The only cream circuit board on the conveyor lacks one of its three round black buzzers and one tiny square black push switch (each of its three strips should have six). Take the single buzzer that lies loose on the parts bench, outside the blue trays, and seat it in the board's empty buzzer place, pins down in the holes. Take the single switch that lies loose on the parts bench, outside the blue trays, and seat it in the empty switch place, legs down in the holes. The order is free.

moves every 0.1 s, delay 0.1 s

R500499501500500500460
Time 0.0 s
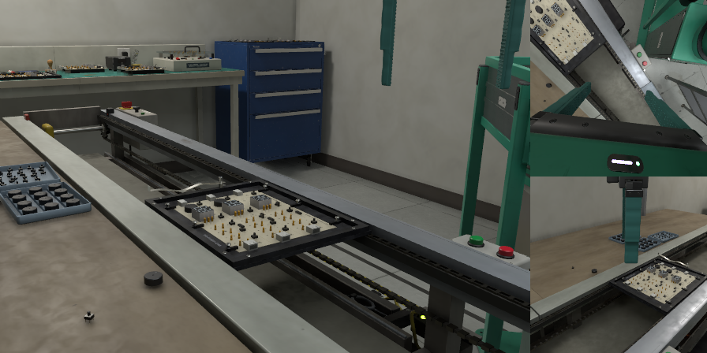C516 R554517417500600500598500479128e647411448

R495501501500500500460
R487505500500500500460
R474511499500500500460
R461516497500501500460
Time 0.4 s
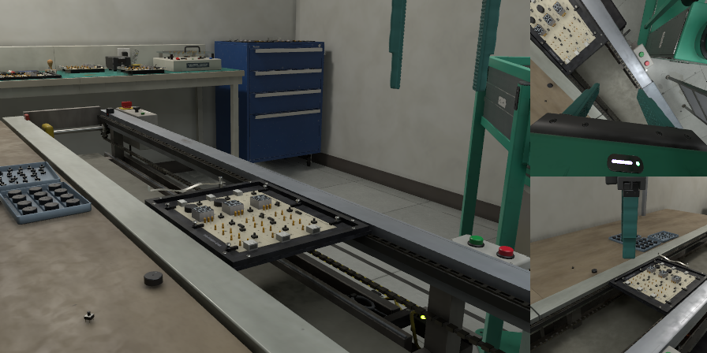C516 R551518417500600500598500479088e645411447

R454519496500501500460
R450521496500501500460
R450521496499501501476
R450522496499501501500
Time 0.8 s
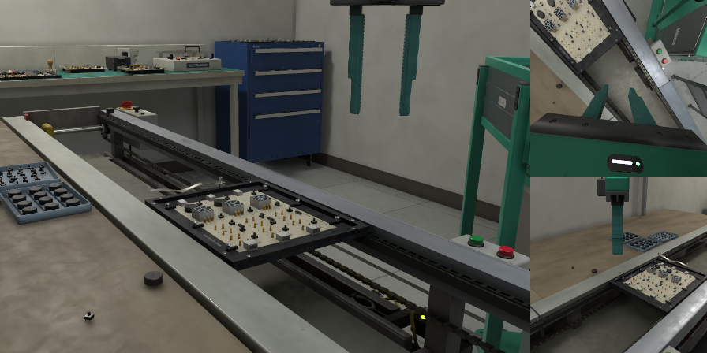C516 R532526415501600501598499478048e627415438

R451522496500501501500
R451523496
R451523496499501501500
R451524496499502501500
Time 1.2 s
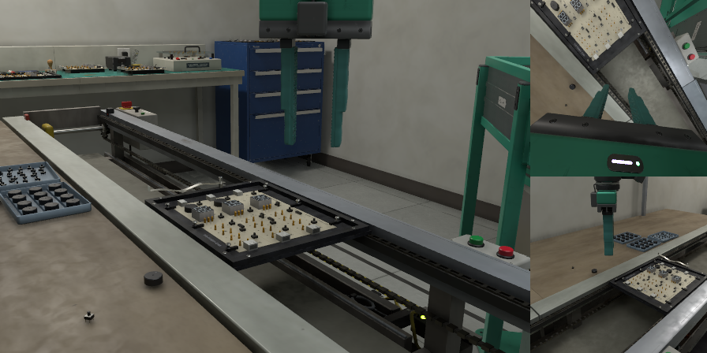C516 R509537413500600500597500476046e601426432

R451525496
R452525495
R453526496500501501500
R455526496
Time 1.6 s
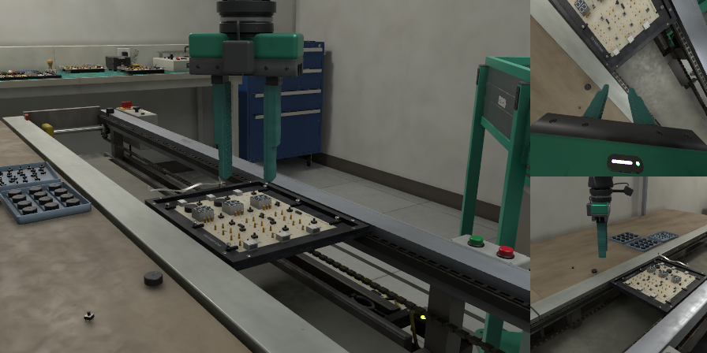C516 R491547411500600500597500475046e586435430

R454529496499501501500
R455531496499501501500
R460532497
R466533496500501500500
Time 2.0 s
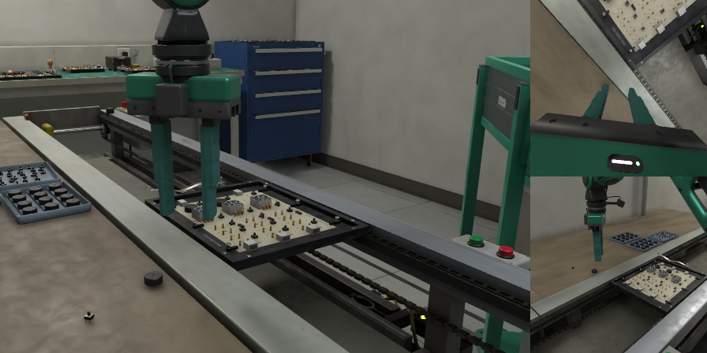C516 R470561410500600500596500473046e565457430

R476528499
R488521500
R495511500
hold
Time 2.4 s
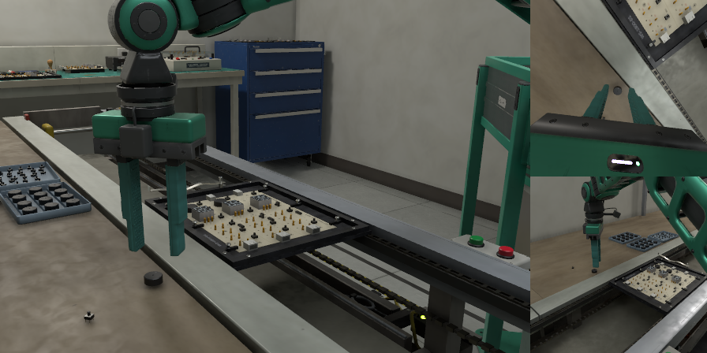C516 R463571409501600500596499472046e558467429

hold
hold
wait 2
R501498502
hold
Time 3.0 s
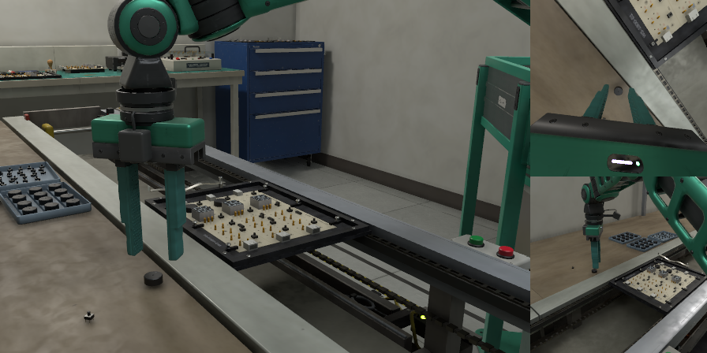C516 R463571409500600500596500473046e559467429

R501499502
hold
hold
R500503498
R499508495
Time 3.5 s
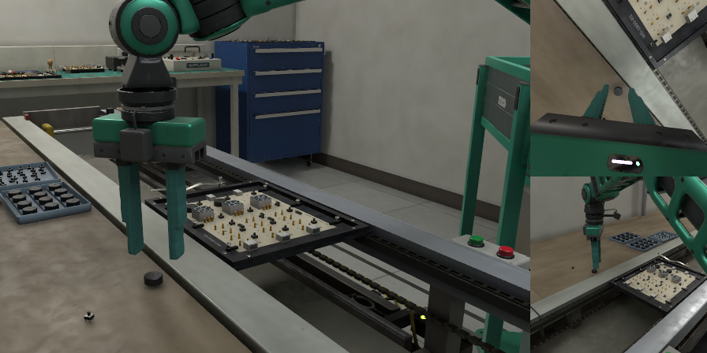C516 R463570409500600500596500473046e559467429

R499513494
R499514496
R500511498
R500506499
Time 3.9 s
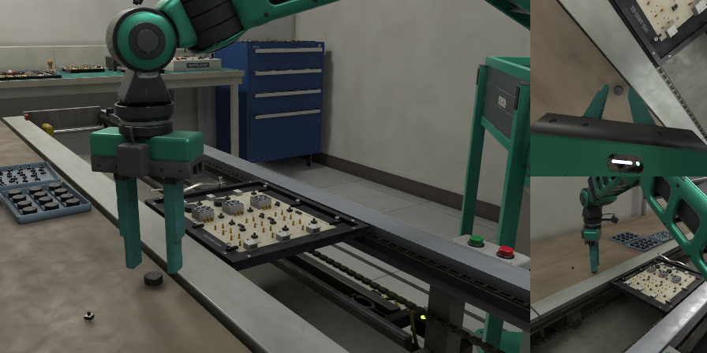C516 R463575407500600500596500473046e557470428

hold
R500501501
hold
hold
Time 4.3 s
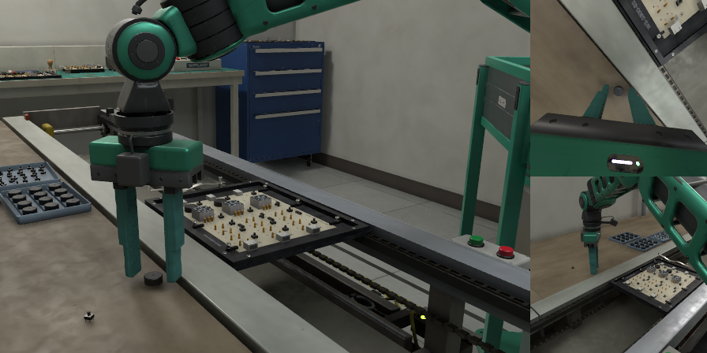C516 R463577407500600500596500473046e557470428

R501500501
R500501500500500501495
hold
hold
hold
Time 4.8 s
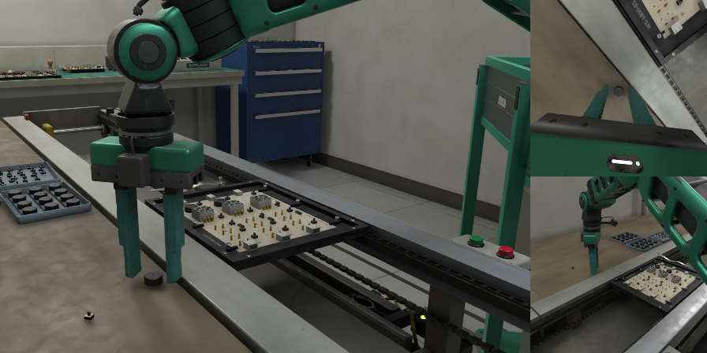C516 R463577406500600500596500473046e557470427

hold
R501499502500500500495
hold
R501499501499500500495
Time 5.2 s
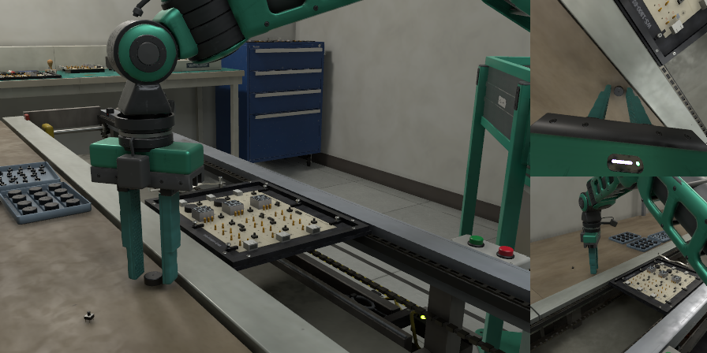C516 R463578406500600500596501473036e557470427

hold
R500499502500500500495
hold
R500499501500500500495
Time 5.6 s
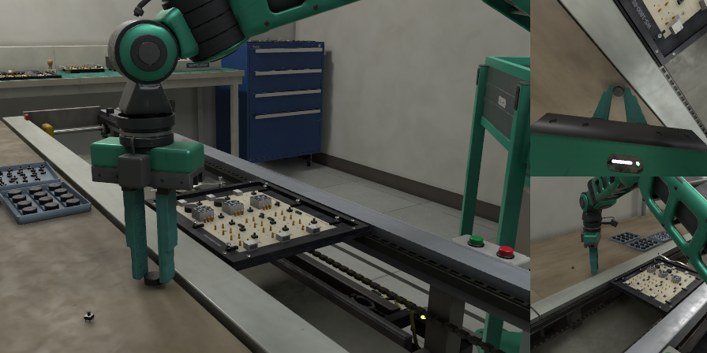C516 R463577407500600500596500473026e557470427

hold
R501500501500500500495
hold
hold
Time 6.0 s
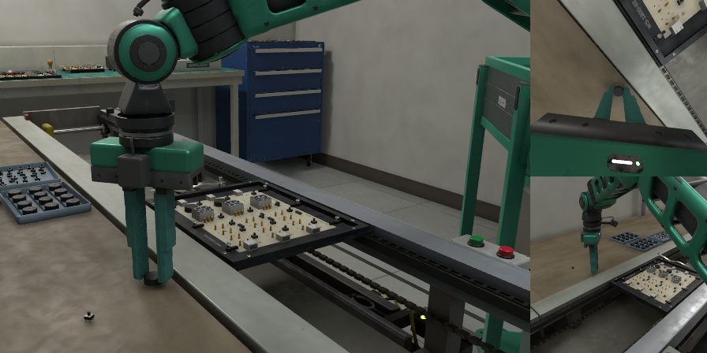C516 R463577406500600500596500473022e557470427

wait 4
R500500501
hold
hold
R500495501
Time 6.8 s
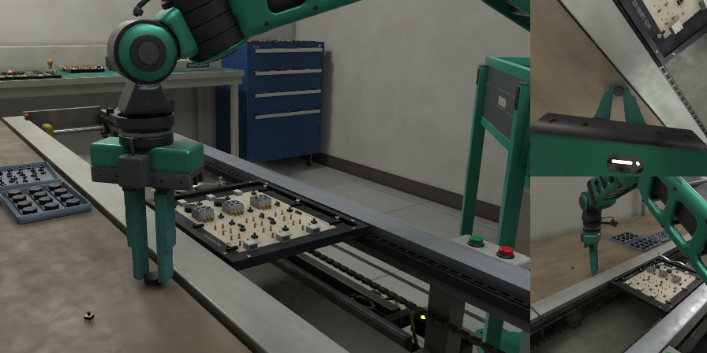C516 R463577406500600500596500473022e557470427

R500487502
R501475504
R502468508
R504472514
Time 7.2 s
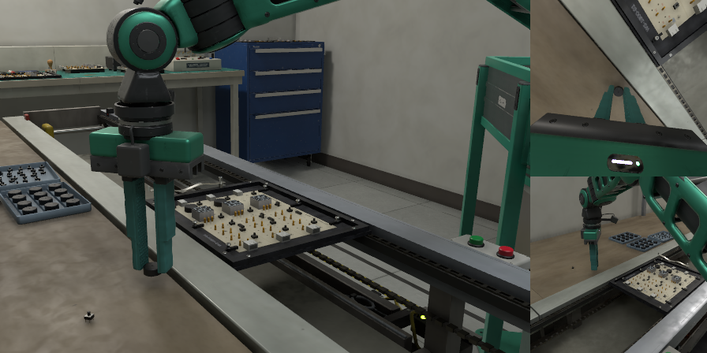C516 R463573407500600500596500473022e558468428

R506483517
R505493513
R502497506
hold
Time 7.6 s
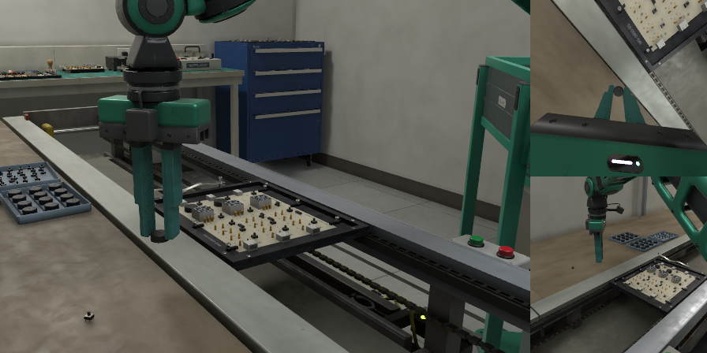C516 R465565412500600500596500473022e561463431

hold
R504496515500499500500
R509493529500496500500
R514491544499491500500
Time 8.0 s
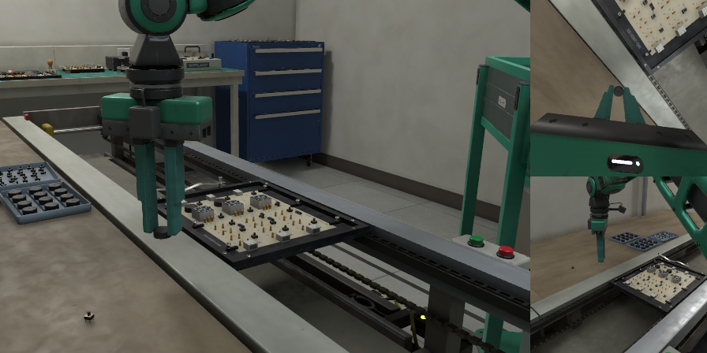C516 R465564416500600501596501474022e561462431

R516493549500486499500
R517493556500484499500
R517495554500483500500
R517496556500482500500e508489509
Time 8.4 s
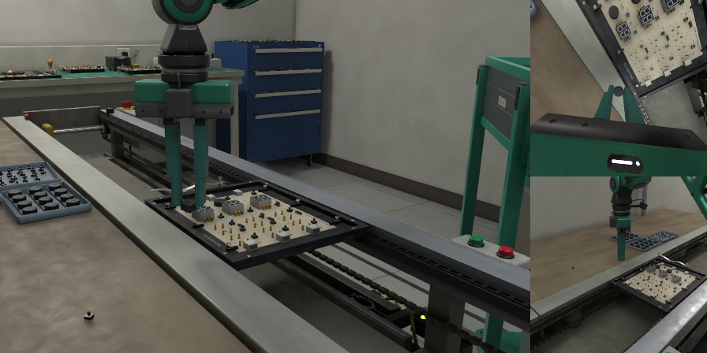C516 R472561436500600500600500493022e566454438

R517498554500481500500
R517499555500481500500
R517501554500481500500
R517503555500481499500
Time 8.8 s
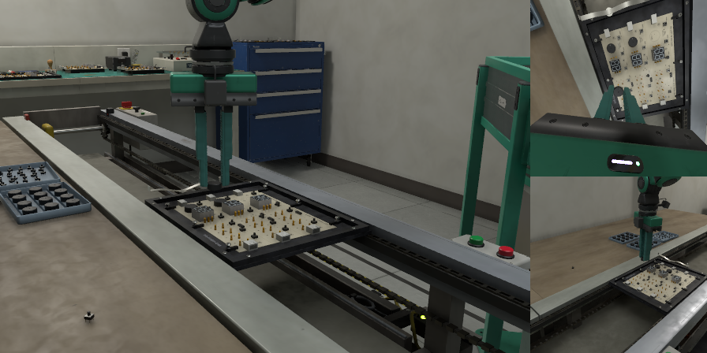C516 R480561458499600500598501520022e570449444

R517505555500481499500
R517509553500482500500
R516513552500483500500
R514519546501486500500
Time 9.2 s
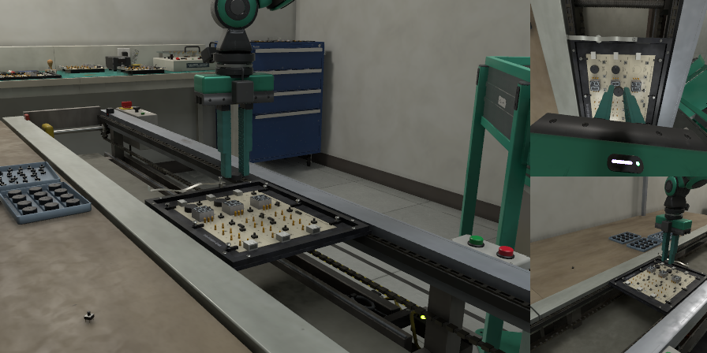C516 R487564480500600500589500546022e570449450

R511524537500489500500
R507522523500493500500
R503517512
R501509503
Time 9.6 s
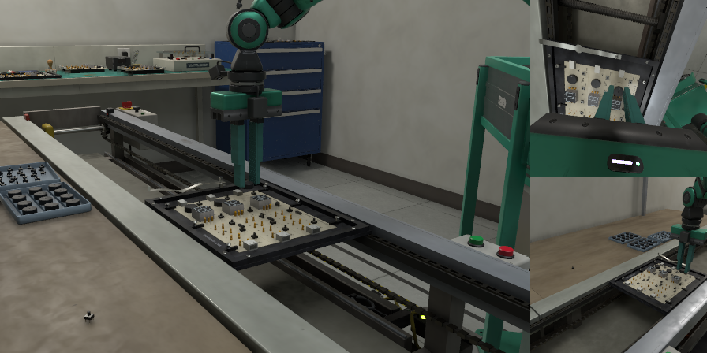C516 R491573493500600499582500558022e566453455

hold
hold
hold
hold
hold
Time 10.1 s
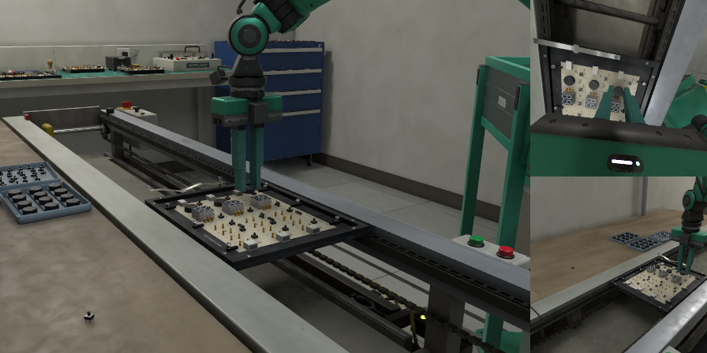C516 R491574494500600500582500558022e565454455

hold
R499500500
hold
hold
R500499501
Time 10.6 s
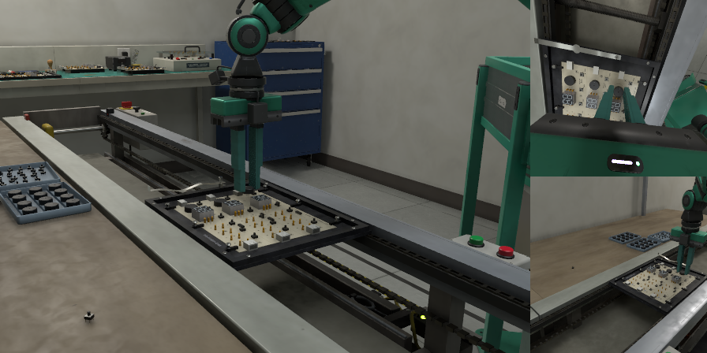C516 R491574493500600500582500558022e565454455

hold
R500500500499500500500
R499503500494500496500
R499505500490500493500
R500505503492500495500
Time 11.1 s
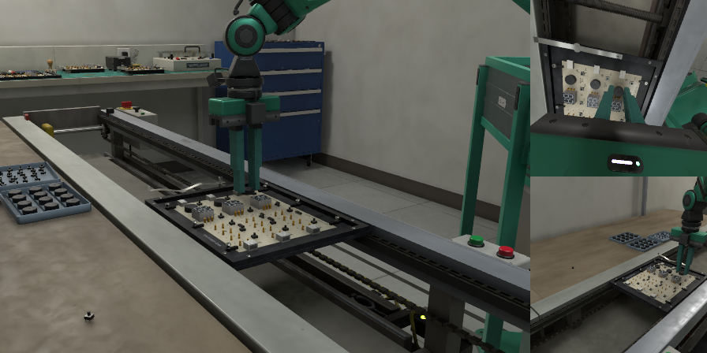C516 R491575493503600495582500558022e565455458

R500504501
R500504500
R500503501
R500501502
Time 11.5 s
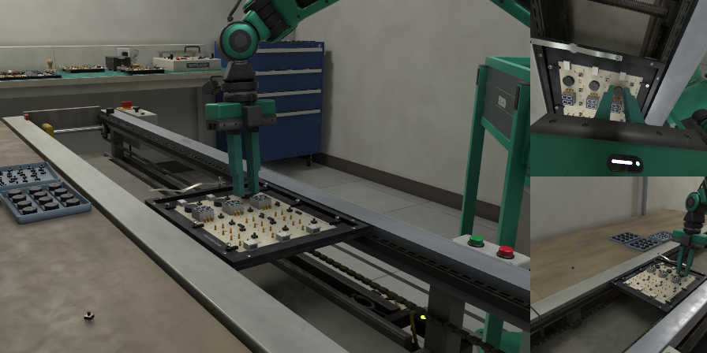C516 R491577493506599490581501558022e563459466

hold
hold
R500501503
hold
R500501503
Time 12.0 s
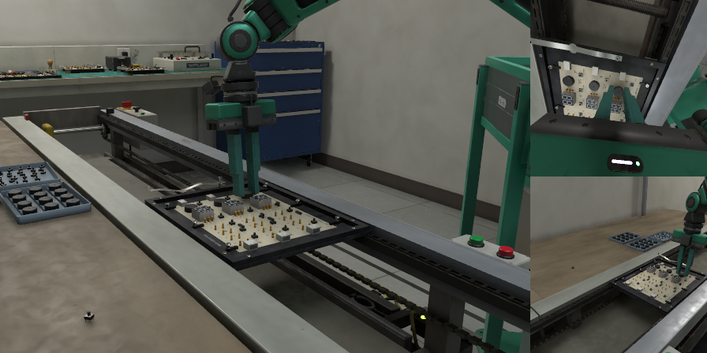C516 R491577493506599490581501558022e563459466

hold
hold
hold
hold
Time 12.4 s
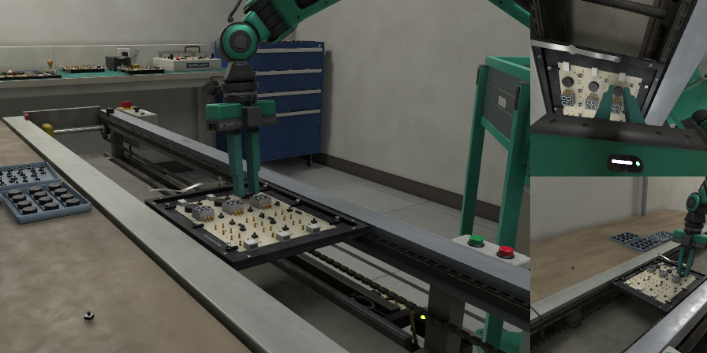C516 R491577494506599490581501558022e563460466

R500501500
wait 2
R501501500499496500500
R501501500499494500500
R500501500500495500500
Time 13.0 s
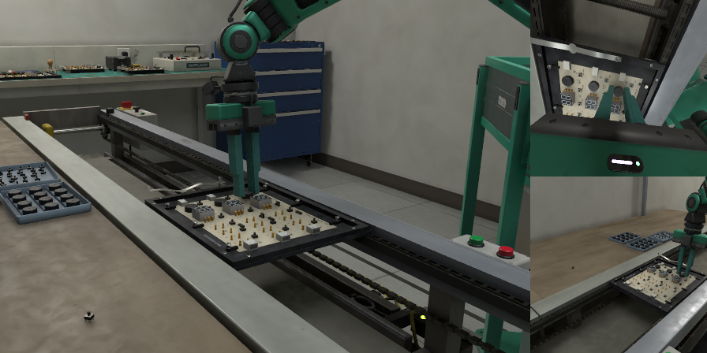C516 R491577494506599490579501561022e563460466

hold
hold
hold
R500501501500503500500
R500501501500506500500
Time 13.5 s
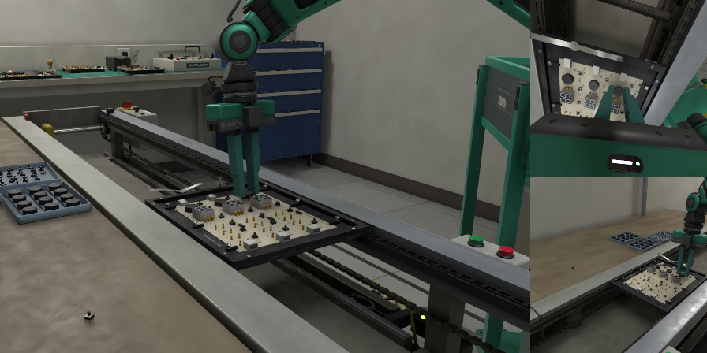C516 R491577494507599490578501563022e562460466

R500501501500509500500
R500501501500508500500
R500501501500505500500
hold
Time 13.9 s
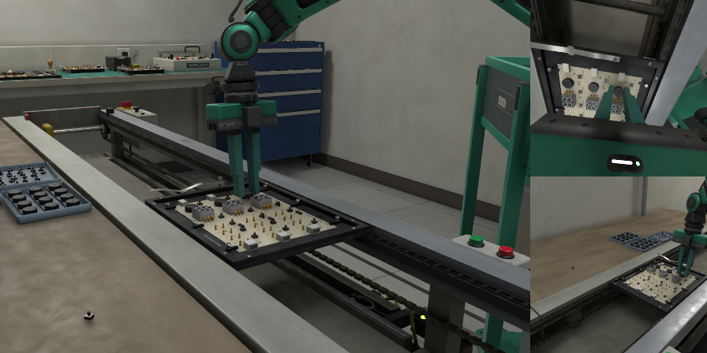C516 R491577494506599490584501555022e563459466

hold
R500501501500497500500
R500501501500494500500
R500501501500492500500
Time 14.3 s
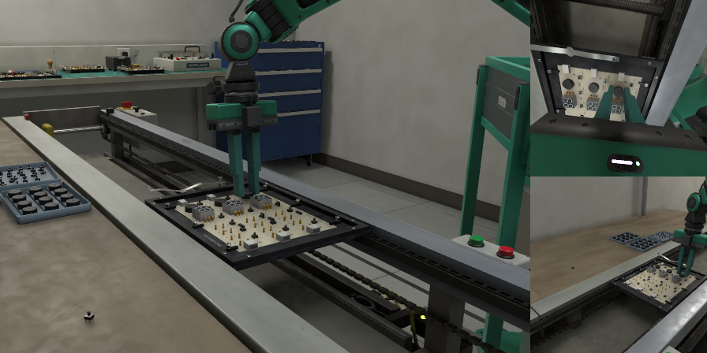C516 R491577494506599490584501555022e563459466

R500501501500491499500
R500501501500491499500
R500501501500492500500
hold
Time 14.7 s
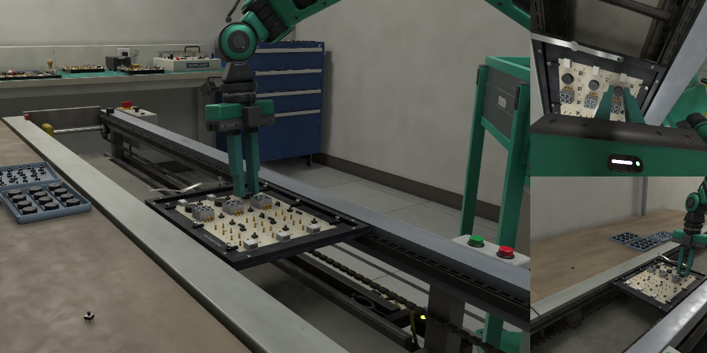C516 R491577494508599490577500564022e562461466

R500501501500498500500
hold
R499500501
hold
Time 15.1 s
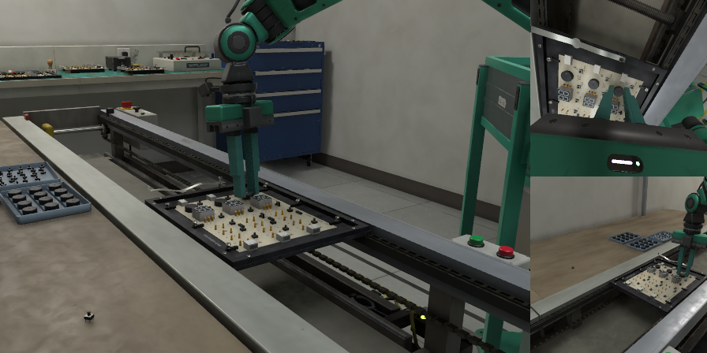C516 R491578494508599491574501568022e562461466

R499500500503500502500
R499500500505500504500
R500501499507500505500
R500501501507500505500
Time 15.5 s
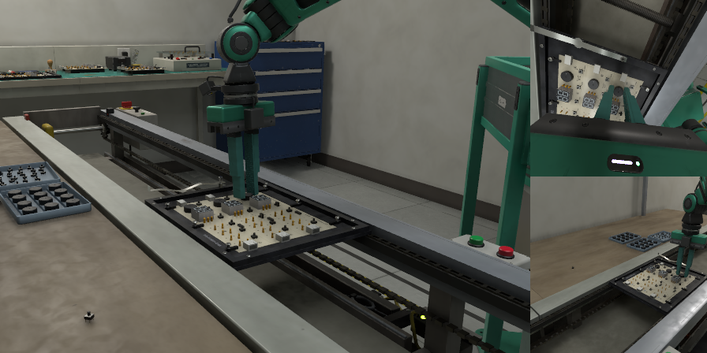C516 R491578493504600495574500568022e562460461

R500500500505500503500
R500500501
hold
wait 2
R500501501
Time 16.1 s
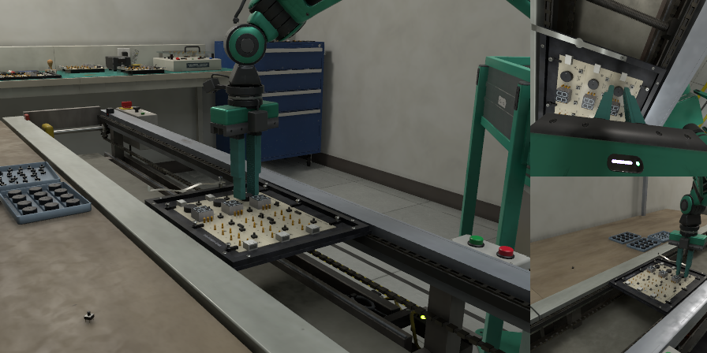C516 R491578493501600501574499567022e563457453

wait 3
R500500501500500500510
R500500501500500500506
hold
hold
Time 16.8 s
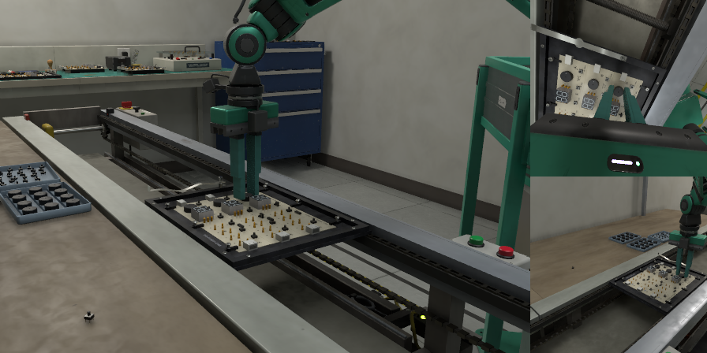C516 R491578493501600501574499567033e563457453

hold
hold
hold
hold
R500491498499500500500
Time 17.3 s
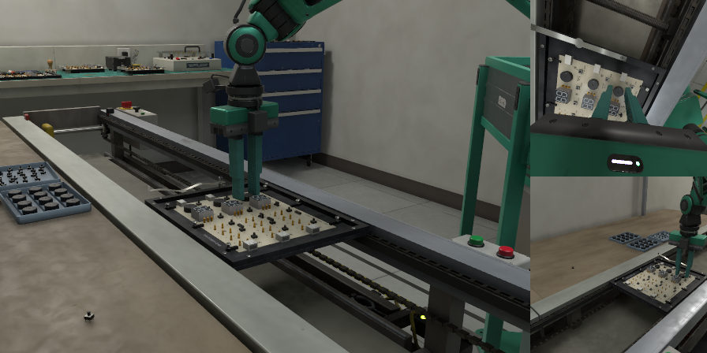C516 R491578493501600501574499567028e563457453

R498481493498502500500
R493473481497505499500
R487470467497509498500
R483472456496511497500
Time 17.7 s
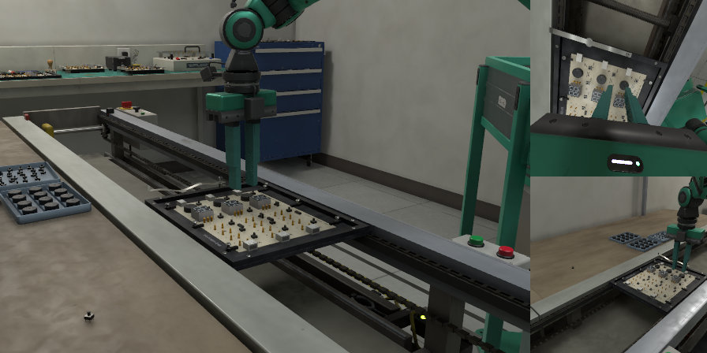C516 R489570488501600498577500564028e565455454

R482478450495513496495
R481484449494514496500
R480486447493514497500
R480489447493515497500
